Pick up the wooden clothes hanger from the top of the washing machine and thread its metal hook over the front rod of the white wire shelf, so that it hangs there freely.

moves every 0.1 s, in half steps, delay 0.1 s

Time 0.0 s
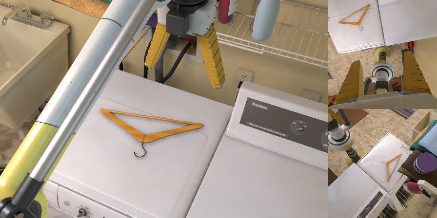C549 R509620374500600500591500459111e450597293

hold
R496514511500504500500
R489536531500510500500
R484558548500518500500
R478574561500524500500
R475580564500526500500
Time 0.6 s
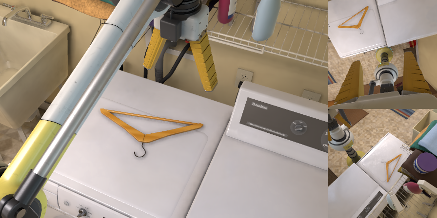C549 R506631383500600500585500448111e450597294

R475584564502528501494
R475586564502528501500
R475586564502528501493
R473588563502530501500
R473588563502532501493
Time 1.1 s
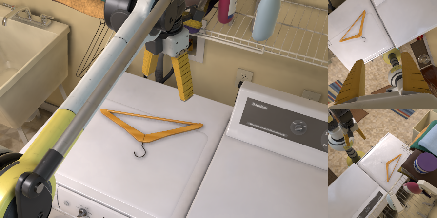C549 R499654400500600500569499427098e452598300

R474588561502532501500
R475588559502530501493
R473588558502532501500
R474586557500532500492
R472590557500532500500
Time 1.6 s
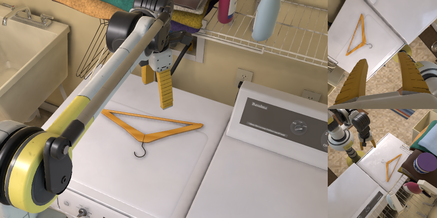C549 R492679416500600499544499410077e456601312

R473592558502534501493
R474590557502534501500
R473590556502534501493
R473592556502534501500
R473592556502536501496
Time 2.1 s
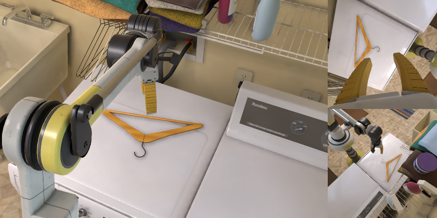C549 R484704432500600500513500401064e458607330

R474590554500536500500
R472592553500536500500
R472594553502536501500
R473592551502534501500
R471592550502536501500
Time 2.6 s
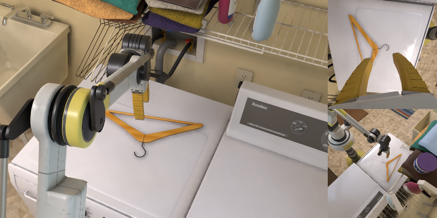C549 R477729446500600499480499402060e459620349

R471592550501538498500
R471594550501538498500
R470594548502538501500
R473590542502538501500
R474586538500536500500
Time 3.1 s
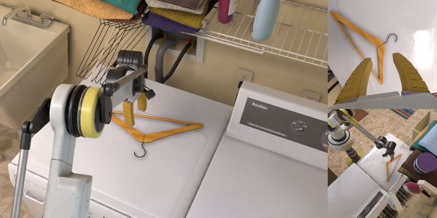C549 R470754459500600500447500415060e457638365

R476576530500530500500
R480564523502520501500
R487540511502510501500
R494516503
hold
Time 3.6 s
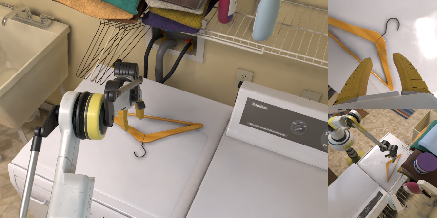C549 R465768464500600499433499426060e456649372

hold
R503502499
R501520498
R501538498
R501546498
R501544498501498498500
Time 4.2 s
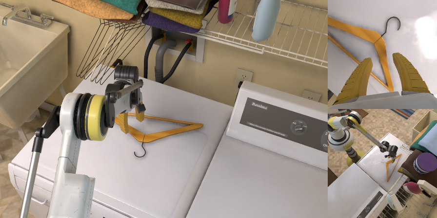C549 R465774464500600500433500425060e456653374

R501536498
R501532498500500500460
R500528500500500500460
R500522500500500500460
R500512500500500500460
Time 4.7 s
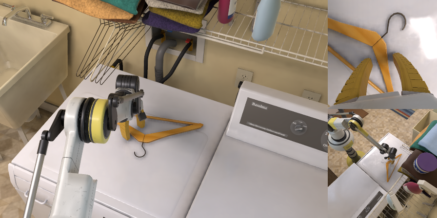C549 R465783463500600500434500425051e456658376

R502508501500500500490
R503508502500500500490
R502508501500500500490
R502508501500500500490
hold
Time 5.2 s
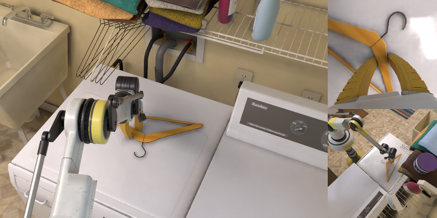C549 R465783463500600500434500425035e456658376

R502506501500500500490
R502508501500500500490
R502508501500500500490
R502508501500500500490
hold
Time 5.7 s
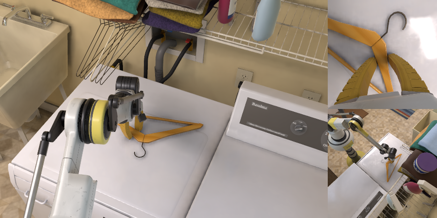C549 R465783463500600500434500425034e456658376

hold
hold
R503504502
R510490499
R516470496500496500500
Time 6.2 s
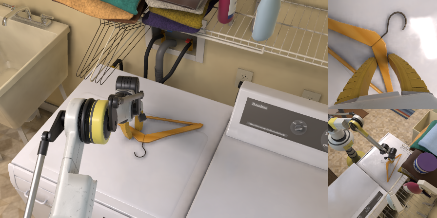C549 R466782463500600500434500425034e457658376

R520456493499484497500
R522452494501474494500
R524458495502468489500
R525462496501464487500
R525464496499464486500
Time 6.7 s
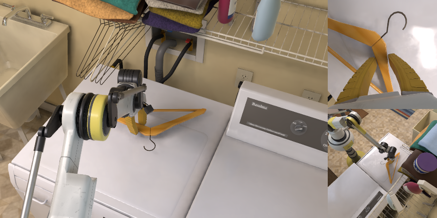C549 R472771462506600501454504411024e457649372

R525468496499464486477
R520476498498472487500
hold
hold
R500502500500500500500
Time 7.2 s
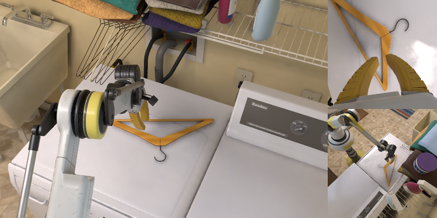C549 R476766461514599502472506404017e457645370

R500500500
R500500500500500500540
R500502496500506504540
R502502492499516509540
R503502490500522512540
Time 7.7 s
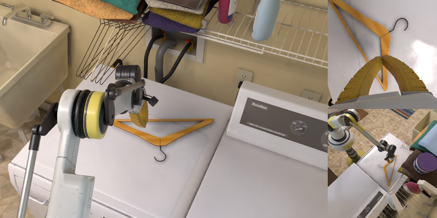C549 R476766460511599501467505406000e458645370

R505504491501526514540
R502504492500524516540
R500502496499520513520
R501500498499512506500
hold
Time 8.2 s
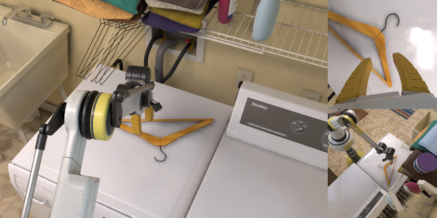C549 R477767459500600500450500413061e461645369

hold
R500522500
R501544498500502500500
R500554500
R500550500
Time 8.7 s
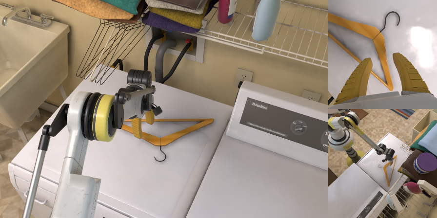C549 R477774459500600500449500414061e462650372

R498540499499500502500
R500534500499500502460
R500530500500500500460
R500524500500500500460
R500512500
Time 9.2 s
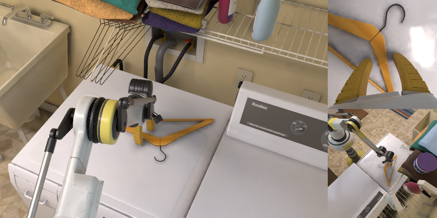C549 R477783459500600500449500414061e462656374

hold
R499508497500500500490
R496508495500500500490
R498508496500500500490
R500508500500500500490
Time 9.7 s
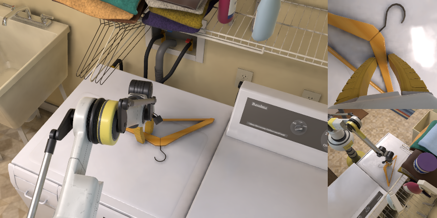C549 R477783458500600500449500414033e462656374

hold
hold
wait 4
R500488500497498501500
R503468499498494499500
R508456498500484496490
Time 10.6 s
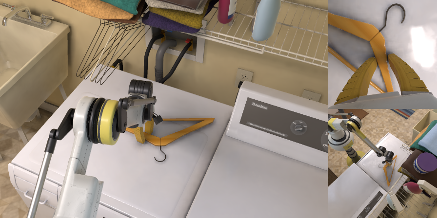C549 R477781459500600499450499413033e462654374

R511452497500474493490
R514458499499468490490
R514464499498466487500
R515462497497464485500
R517462498496466484500
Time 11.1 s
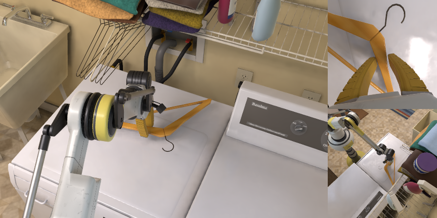C549 R480770458508600500475502403033e461646370

R520466498495466485500
R520470498495466485500
R518468497493466484500
R518468497493466484500
R520470498492466486500
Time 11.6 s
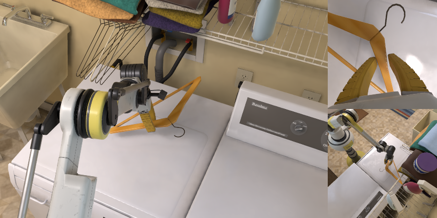C549 R485761457522598499507497400033e459641367

R520470498490468485500
R520470498490468485500
R520472498490468485500
R523472497487468486500
R523470497487468486500
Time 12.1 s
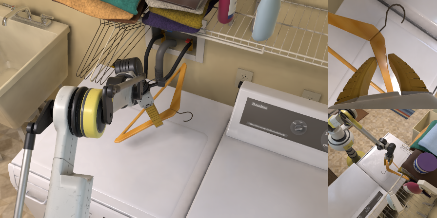C549 R491753457534594499537485408033e457638366

R523470497486468485500
R523472497486468485500
R523472497485470487500
R523472497483470486500
R523472497483470486500
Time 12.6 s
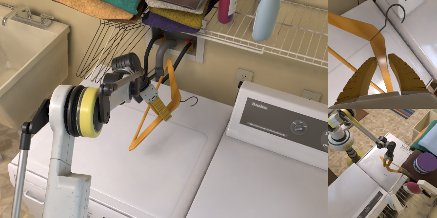C549 R497745456546589497559467426033e456635364

R525470496483470486500
R525472496483472486500
R525472496480470486500
R523472497480472486500
R525470496478472485500
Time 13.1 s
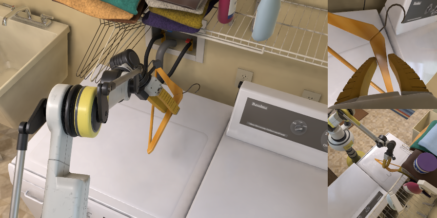C549 R504738455557582497571448453033e456633362

R528470495478472485500
R528470495478474485500
R528470495477474487500
R527468497477474487500
R528468495476476486500
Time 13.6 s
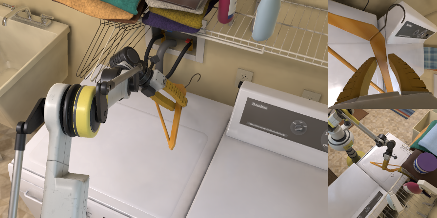C549 R511730454568574497572433484033e456631361

R528468495476476486500
R530468496476476486500
R531466495474476485500
R531466495474478485500
R533466496473478487500
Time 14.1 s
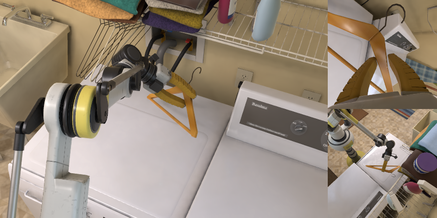C549 R519721452577564497563424517033e457630359

R534466494473480487500
R536464493471480486500
R535462495471480486500
R538460494471480486500
R539458492471482486500
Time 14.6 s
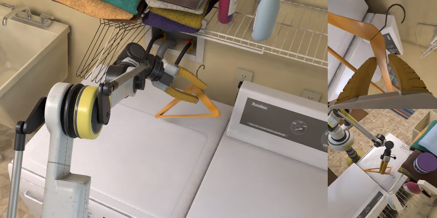C549 R529711451585553497548427549033e459628357

R539458492473484487500
R535462495476488489500
R528468495484492491500
R516482496491496495500
R505494499497498498500
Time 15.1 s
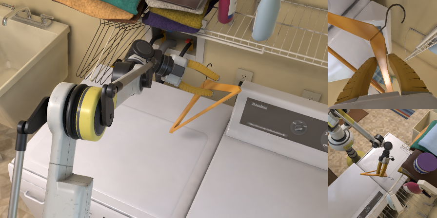C549 R538702449590544497535435568033e461626355

hold
hold
R504492505501500491500
R509482512498498483500
R516476521498498476500
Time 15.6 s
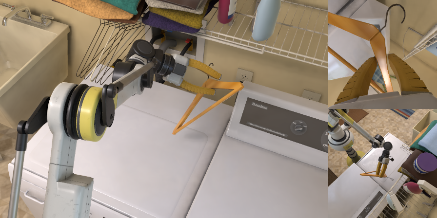C549 R539700450592540497531434569033e461628357

R518470524497498468500
R520468525498498464500
R520466525498496464500
R518468524497496466500
R516470521496498470500
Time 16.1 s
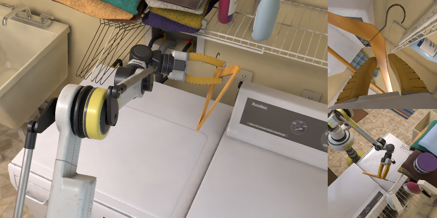C549 R544692456599512499510430571033e462636363

R512472523497498477500
R508474526499498486500
R504474521
R501474514502500497500
R499476502504500498500
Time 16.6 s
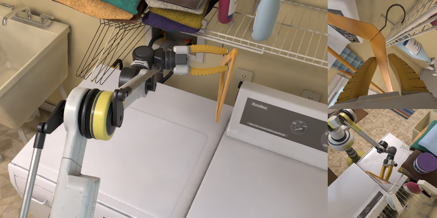C549 R546685462600498499499431572033e463640366

R499482490505498499500
R499494481507498500500
R501504475509500501500
R500510479512502500500
R499514486513502501500
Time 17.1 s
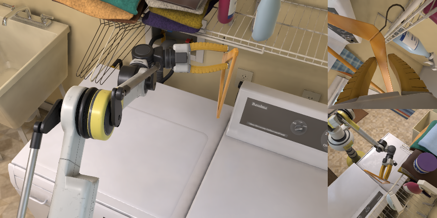C549 R546683459600497500498426567033e462637364

R499516490516500500500
R500518493516500500500
R501518494518502501500
R500520496518502501500
R499524497523500500500
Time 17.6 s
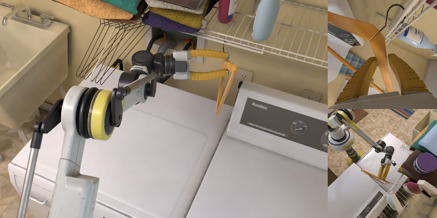C549 R546687456600497499498416554033e463638365

R500530500528500500500
R501532503532500500500
R500536504535500499500
R497534505532502500500
R496534507532504500500
